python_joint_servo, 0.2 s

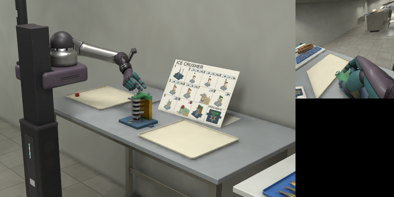R joints -55 101 -74 116 48 47 142, 373 -235 178, 31 -75 -59, -92 -38 0, 13, tips 15 27 125, 15 67 125, 6 44 70, -10 41 63, -22 40 58. Torso joints 860. Base. Camera -1142 -1862 813, 66 69 -30, 72 -69 0
arm.servo_j([-0.953, 1.770, -1.284, 2.016, 0.829, 0.829, 2.487])
arm.gripper.move(0.013)
arm.move_thumb(0.015, 0.027, 0.125)
arm.move_index(0.015, 0.067, 0.125)
arm.move_middle(0.006, 0.044, 0.070)
arm.move_ring(-0.010, 0.041, 0.063)
arm.move_little(-0.022, 0.040, 0.058)
torso.move(0.860)
base.move(0.000, 0.000, 0.000)

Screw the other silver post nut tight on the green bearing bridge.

arm.servo_j([-0.920, 1.592, -1.175, 2.196, 0.948, 0.399, 2.136])
arm.move_index(0.016, 0.066, 0.126)
arm.move_middle(0.006, 0.044, 0.072)
arm.move_ring(-0.010, 0.041, 0.065)
arm.move_little(-0.021, 0.040, 0.059)
